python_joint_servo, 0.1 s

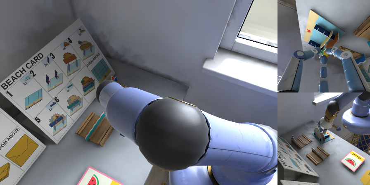R joints -69 45 -58 120 17 40 -2, 432 41 99, 4 -44 -89, 99 12 -1, 15, tips 0 -17 147, 12 8 146, -13 7 146. Torso joints 542. Camera 112 352 796, 43 -43 -79, -71 -70 0
arm.servo_j([-1.208, 0.779, -1.013, 2.099, 0.294, 0.700, -0.037])
arm.gripper.move(0.015)
arm.move_thumb(0.000, -0.017, 0.147)
arm.move_index(0.012, 0.008, 0.146)
arm.move_middle(-0.013, 0.007, 0.146)
torso.move(0.542)

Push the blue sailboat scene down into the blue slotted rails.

arm.servo_j([-1.211, 0.776, -1.017, 2.098, 0.291, 0.704, -0.036])
arm.gripper.move(0.016)
arm.move_thumb(0.000, -0.016, 0.147)
arm.move_index(0.014, 0.008, 0.147)
arm.move_middle(-0.013, 0.008, 0.146)
